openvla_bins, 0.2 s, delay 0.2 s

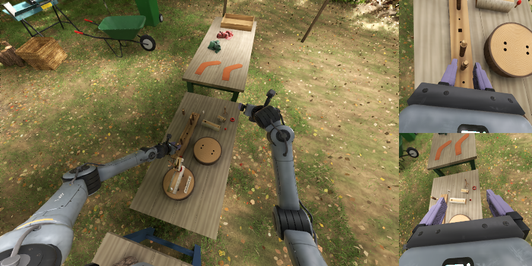R 259 -128 683, 6 -34 94, 97 22 2, 94. L -168 91 981, 34 -9 94, 85 46 -26, 38. Base. Head 17 60. Camera 1765, 0 -50 -87

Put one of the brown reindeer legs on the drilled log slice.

128 128 128 128 128 128 255 130 129 136 128 128 127 104 128 128 128 128 128
